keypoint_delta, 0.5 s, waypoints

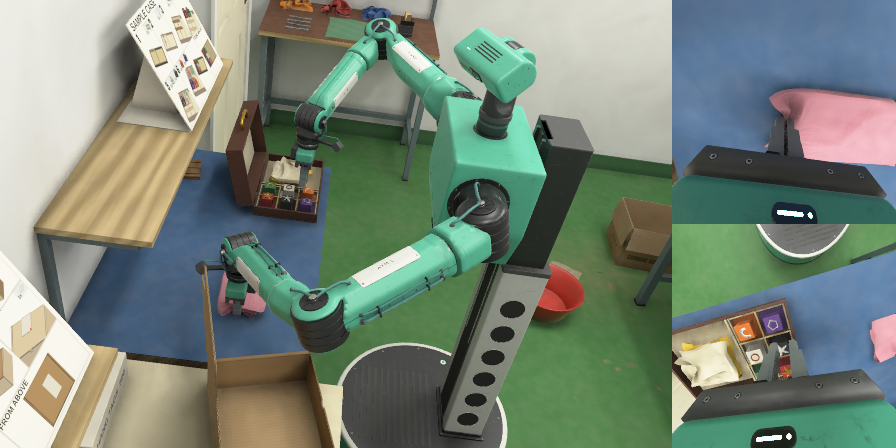R 41 1090 1616, 0 100 -5, -14 -5 -99, 16. L -101 1212 1184, -1 100 3, 5 -3 100, 3. Base. Camera 2007, 8 61 79, 99 -13 0

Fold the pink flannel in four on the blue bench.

R500500500 L501471537499502485499498476 B500500500
